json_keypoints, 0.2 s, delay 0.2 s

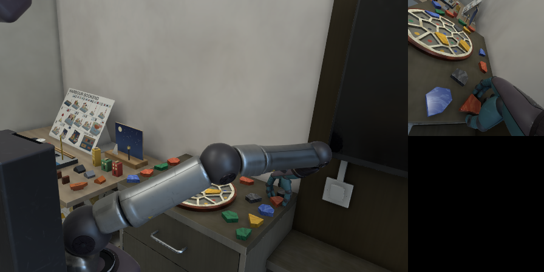R 603 -315 20, 0 0 -100, 52 86 0, 49, tips 15 14 125, 24 79 125, 6 79 126, -10 40 66, -22 39 59. Base. Camera -351 -512 548, 84 44 -32, 48 -87 6
{"arm": {"points": [603.0, -314.7, 139.5, 585.1, -344.3, 19.5, 620.9, -284.8, 19.6], "thumb": [15.1, 14.5, 124.7], "index": [23.7, 78.8, 125.3], "middle": [6.1, 79.1, 125.6], "ring": [-9.7, 40.1, 65.7], "little": [-21.7, 39.5, 59.1]}, "base": [0.0, 0.0, 0.000]}

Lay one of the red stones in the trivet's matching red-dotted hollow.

{"arm": {"points": [603.1, -314.6, 138.4, 589.3, -337.7, 18.4, 617.3, -291.2, 18.5], "thumb": [15.1, 25.5, 124.7], "index": [23.7, 67.8, 125.3], "middle": [6.1, 68.1, 125.6], "ring": [-9.7, 40.7, 64.9], "little": [-21.6, 39.5, 59.2]}}
